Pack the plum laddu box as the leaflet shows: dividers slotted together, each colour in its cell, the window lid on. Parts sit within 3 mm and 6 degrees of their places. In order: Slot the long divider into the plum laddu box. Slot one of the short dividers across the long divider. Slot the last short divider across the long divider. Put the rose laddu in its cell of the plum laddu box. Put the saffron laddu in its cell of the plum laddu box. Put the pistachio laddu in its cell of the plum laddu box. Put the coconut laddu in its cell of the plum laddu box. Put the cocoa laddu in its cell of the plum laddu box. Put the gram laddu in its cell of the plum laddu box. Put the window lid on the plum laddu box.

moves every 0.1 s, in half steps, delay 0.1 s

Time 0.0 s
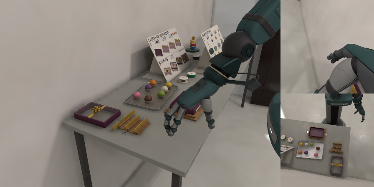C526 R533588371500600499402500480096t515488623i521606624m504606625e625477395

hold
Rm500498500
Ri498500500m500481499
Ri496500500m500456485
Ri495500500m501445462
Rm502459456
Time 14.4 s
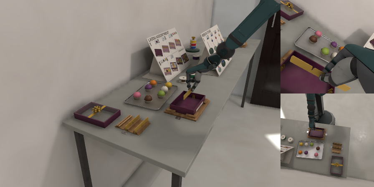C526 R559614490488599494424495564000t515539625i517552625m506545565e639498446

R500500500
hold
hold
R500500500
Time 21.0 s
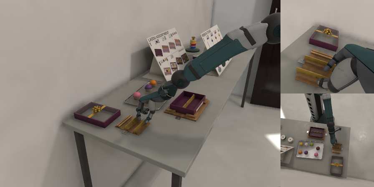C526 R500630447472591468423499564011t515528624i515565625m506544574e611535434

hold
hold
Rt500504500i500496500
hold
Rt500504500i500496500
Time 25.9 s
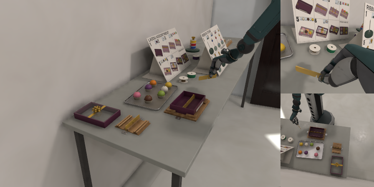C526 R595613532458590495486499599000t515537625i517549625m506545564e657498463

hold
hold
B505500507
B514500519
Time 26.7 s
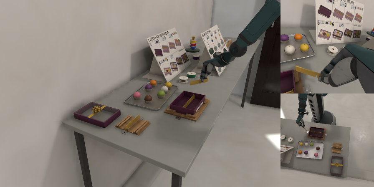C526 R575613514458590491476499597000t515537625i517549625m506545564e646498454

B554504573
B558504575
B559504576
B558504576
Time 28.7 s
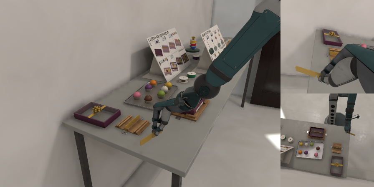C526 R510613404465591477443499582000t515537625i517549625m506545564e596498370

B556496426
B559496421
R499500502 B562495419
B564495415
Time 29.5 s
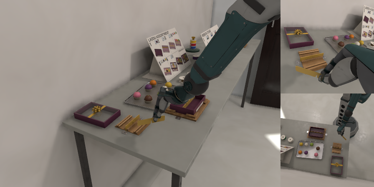C526 R512613427458591496489499599000t515537625i517549625m506545564e574498358

B565494418
B562495422
B559495427
B556495431
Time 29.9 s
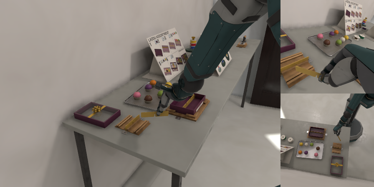C526 R517613438458591506513499599000t515537625i517549625m506545564e560498355

B552496435
B547496442
R500500500 B542497449
B536497457
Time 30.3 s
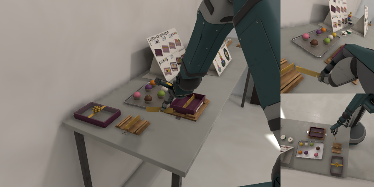C526 R522613445460591514532499595000t515537625i517549625m506545564e548498356

B530498465
B523498472
B517499481
R500500500 B510499489
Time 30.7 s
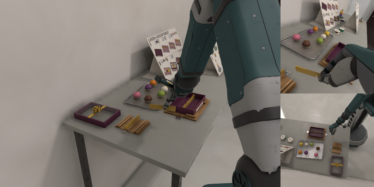C526 R525613449462591518541499591000t515537625i517549625m506545564e541498357

R498500499
hold
hold
hold
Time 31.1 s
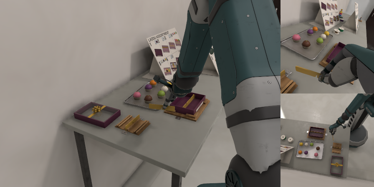C526 R524613449462591519542499591000t515537625i517549625m506545564e539498357

hold
hold
hold
hold
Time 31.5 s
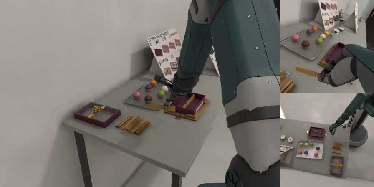C526 R525613449462591519542499591000t515537625i517549625m506545564e540498357

R514500515500504500500 B500500500
R529500531497508501500
R548500551496510501500
R560498564496514501500
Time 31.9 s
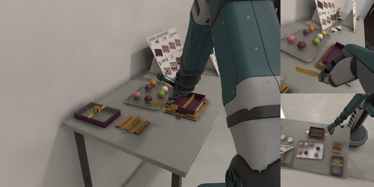C526 R528613452462590519545500589000t515537625i517549625m506545564e541499359

R568500572497516503500
R571500576497516503500
R573500576495514502500
R574498574496514501500
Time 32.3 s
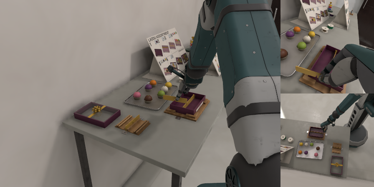C526 R542613469462590520555505584000t515537625i517549625m506545564e546506366

R574500574497514501500
R574502574497514503500
R567514568497512503500
R558528558497510501500
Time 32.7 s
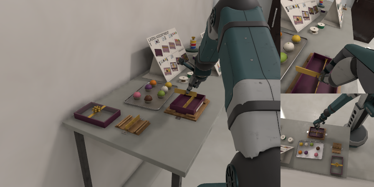C526 R557613484462590520562509578000t515537625i517549625m506545564e552517373

R538536537
R518534515
R506520502
R503508499
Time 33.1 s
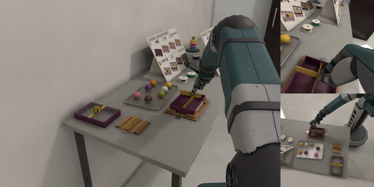C526 R564620491463591520565510576000t515537625i517549625m506545564e555529379

hold
hold
R500512500500502500500
R503524499
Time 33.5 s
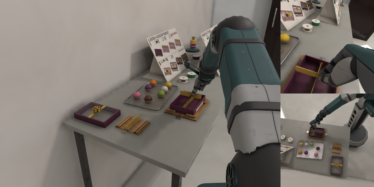C526 R564621491463591521565509576000t515537625i517549625m506545564e555530379

R503530499
R500526500
R500524500
R500524500
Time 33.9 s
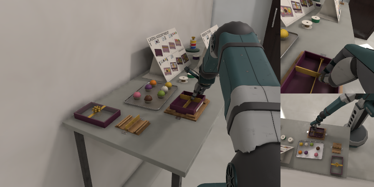C526 R564627491463590521565510575000t515537625i517549625m506545564e556533381

R500514500
R500504500
R500502500500500500500
R500502500
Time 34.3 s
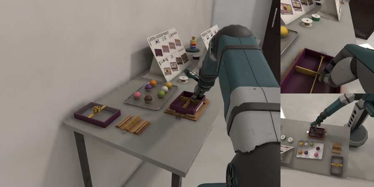C526 R564629491463590521565510575000t515537625i517549625m506545564e556535381

Rt501508498i500497499
Rt500503500i500499500
Rt500499500i500501500
Rt500497500i500503501
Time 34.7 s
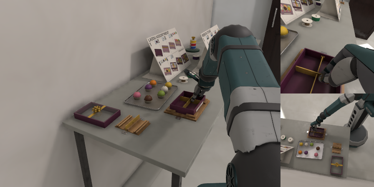C526 R564629491463590521565510575000t515537625i517550625m506545564e556535381

Rt500495499i499504501
Rt500489499i498514500m500499504
Rt500494499i498512500m500500506
Rt500499500i499507499m500500506
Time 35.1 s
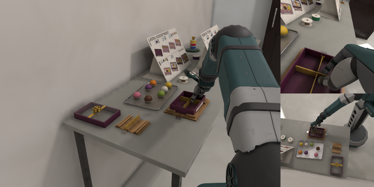C526 R564629491463590521565510575006t515530625i516558626m507544566e556535381

Rt500503500m500501504
Rt500503500m500500502
R500496500i500499500m500500502
R500484500
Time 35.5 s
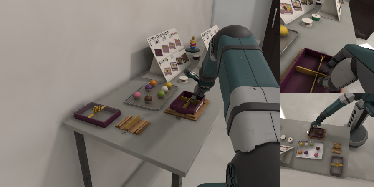C526 R564629491463590521565510575007t515531624i515563626m507545571e556535381

R498470499t500497500i500503500m500500502
R493452495501496498500
R484444490502492494500m500499501
R466450482502482488500
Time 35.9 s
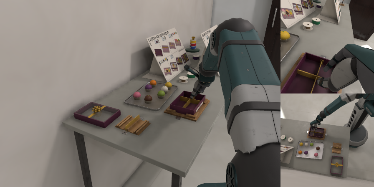C526 R563622490463591521564509576011t515529624i515565626m507544574e555531380

R448464473502472484500
R441480469500468481500
R439492468503468480500
R437498467503468480500
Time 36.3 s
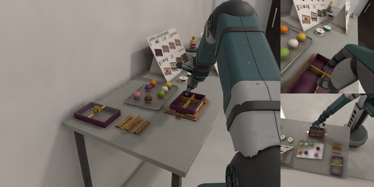C526 R553616485471594516549500587011t515528624i515565626m507544574e551521376

R437498469503468480500
R438498470503468480500
R437500467505468480500
R440500466505468480500
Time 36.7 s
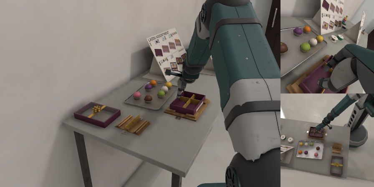C526 R541615478482598513526492596011t515528624i515565626m507544574e546515372

R437500467505468480500
R439500468505468480500
R437500467505468480500
R439498468507468481500
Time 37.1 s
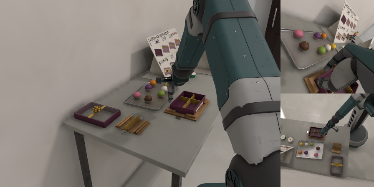C526 R529616471494599514501486599011t515528624i515565626m507544574e540510369

R440500466507468481500
R440500466507468481500
R440500466507468481500
R442502467507470481500
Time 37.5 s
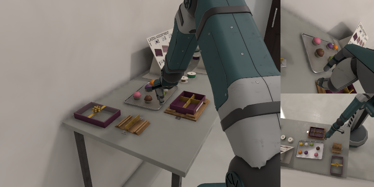C526 R518615464505598519476483596011t515528624i515565626m507544574e535507366

R440500466509468480500
R440500466509468480500
R442502467509470480500
R442502467508470482500
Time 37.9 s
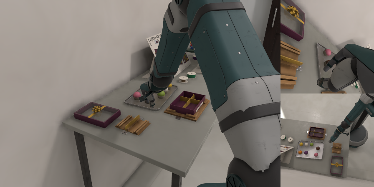C526 R506615458514595528453482586011t515528624i515565626m507544574e530505363

R440502464511470481500
R440502464511468481500
R442508465511470481500
R446520466510472482500
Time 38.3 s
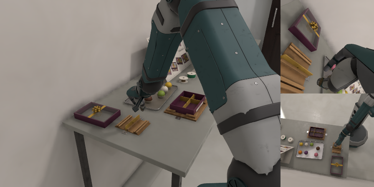C526 R494616451520590539432484572011t515528624i515565626m507544574e525503360

R449534470510474484500
R465544479506482489500
R482542490504490495500
R493526495
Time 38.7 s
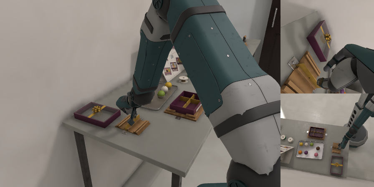C526 R486623446522585547420488559011t515528624i515565626m507544574e519506361

hold
R498502499500500500500
R500500500
R500502500
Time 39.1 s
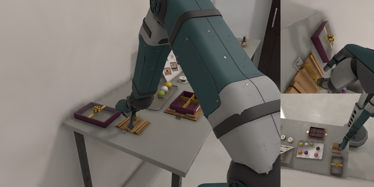C526 R486625446522585548420488558011t515528624i515565626m507544574e518508362

R501512498
R501524498
R500528500
R500526500
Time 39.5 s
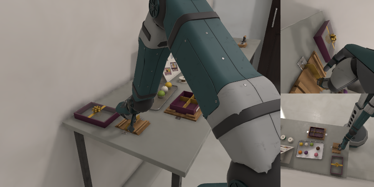C526 R486628446522585548420488558011t515528624i515565626m507544574e518510363

R500514500
hold
R500500500
Rt500506500i500495500
hold
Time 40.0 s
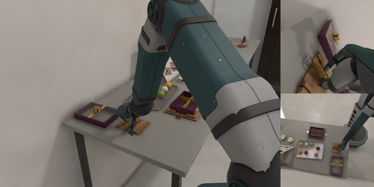C526 R486631446522585548420488558011t515528624i515565626m507544574e517512365

Ri500494500
Rt500505500i501494500
Rt500504500i501494500
Rt500504500i501494500
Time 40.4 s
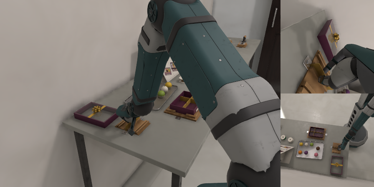C526 R486631446522585548420488558000t515535624i516558626m507543574e517512365

Rt500504500i501494500
Rt500504500
Rt500505500
Rt500503499i500495499
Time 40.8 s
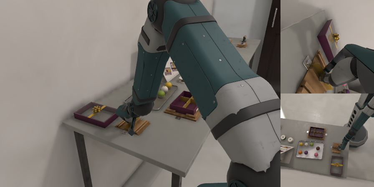C526 R486631446522585548420488558000t515538625i517552626m507543574e517512365

Rt501507497i501493497m500500497
hold
Rt501509497i501492497m500500497
R500498500t501508498m500500497
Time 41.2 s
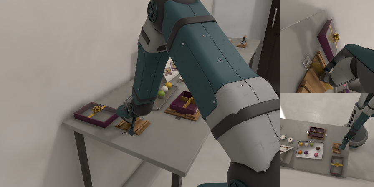C526 R486631446522585548420488558000t515539624i517552625m507544572e517512365

R500484500
R500464500m500500497
R500440500
R500428500m500500497
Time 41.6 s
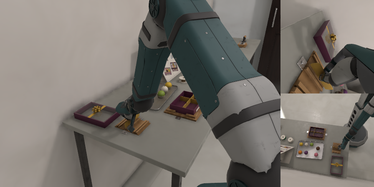C526 R486626446522585548420488558000t515540625i517552626m507544568e518510364

R500432500
R500448500
R500472500m500501498
hold
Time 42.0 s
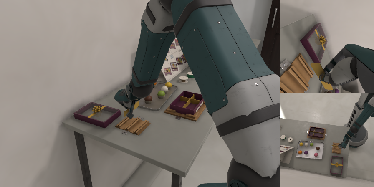C526 R486613446522585548420487558000t515540625i517552626m507544565e520501357

hold
hold
B499500502
B495500510
B490500521
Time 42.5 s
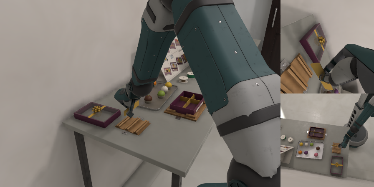C526 R486613446522585548420488558000t515540625i517552626m507545564e521501356

B485500532
R501498498 B480499542
B475499551
B470498559
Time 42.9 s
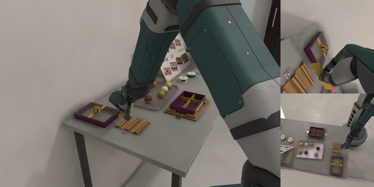C526 R479613439518585550415488551000t515540625i517552626m507545564e522501353

R500500500 B467498566
B465498572
R498500499500500500500 B463497577
B461497581
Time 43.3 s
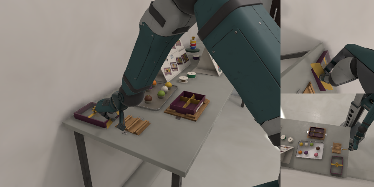C526 R469613426509585552408488537000t515540625i517552626m507545564e526501347

B460497581
R500500500 B460497580
B461497580
B463497576
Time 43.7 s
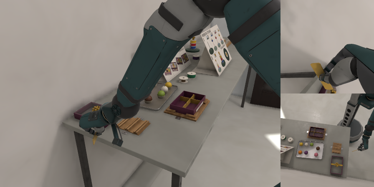C526 R458613400495585552401488511000t515540625i517552626m507545564e533501340

B464497572
B467498565
B471498557
R500500500 B476499550
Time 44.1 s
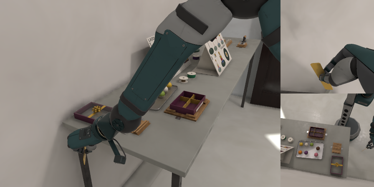C526 R454613378484585550401487489000t515540625i517552626m507545564e540501335

B481499541
R499500502 B486499531
B490499521
hold
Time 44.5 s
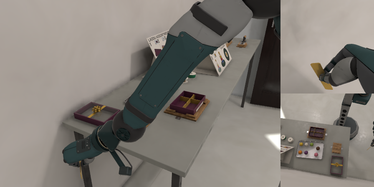C526 R454613365478585548403487477000t515540625i517552626m507545564e545501333

R501500503 B497499503
R500500500 B494499502
B489499504
B484499504
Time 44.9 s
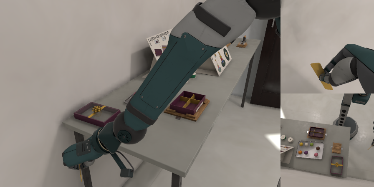C526 R455613364477585548404488476000t515540625i517552626m507545564e546501334

B479499505
B474499505
B470500505
B465500505
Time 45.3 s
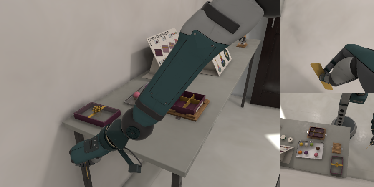C526 R459613367476585547404488473000t515540625i517552626m507545564e551501339

B460500508
B456499511
B452499512
B449499512
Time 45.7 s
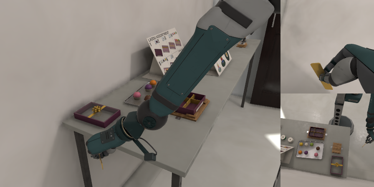C526 R468613376474585546405488470000t515540625i517552626m507545564e561501350

B445500512
B442500514
B438499516
B435499519
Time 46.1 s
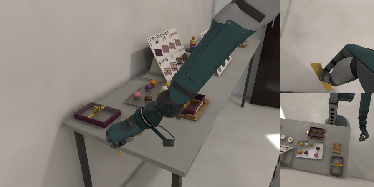C526 R478613386473585545406488467000t515540625i517552626m507545564e574501366

B433499518
B430499519
B428499520
B427499520
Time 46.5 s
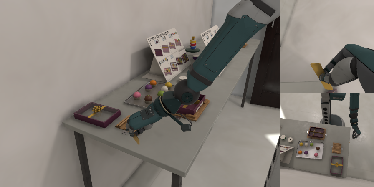C526 R494613402470585543409488461000t515540625i517552626m507545564e589501386

B425499521
B424499522
R500500500 B423499523
B423498523
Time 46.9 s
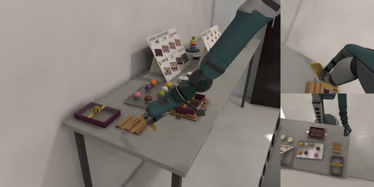C526 R508613420467585542411488456000t515540625i517552626m507545564e604501410

B423498523
B423498522
B423499521
B423499522
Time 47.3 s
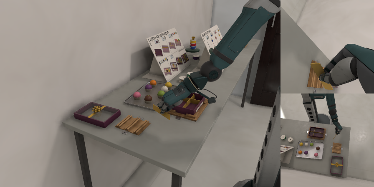C526 R522613439465585539415488450000t515540625i517552626m507545564e618501435

B425498522
B427498523
B428499520
B430499518
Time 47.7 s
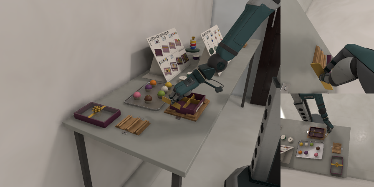C526 R535613458462585537418488444000t515540625i517552626m507545564e631501461

B432499520
B436499520
B439499518
B441499517
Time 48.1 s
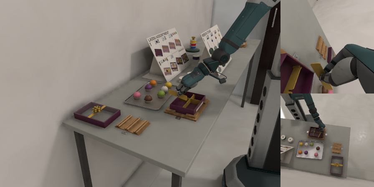C526 R543613475460585535421488440000t515540625i517552626m507545564e640501485

B444499516
B449499515
B453499513
B456499512
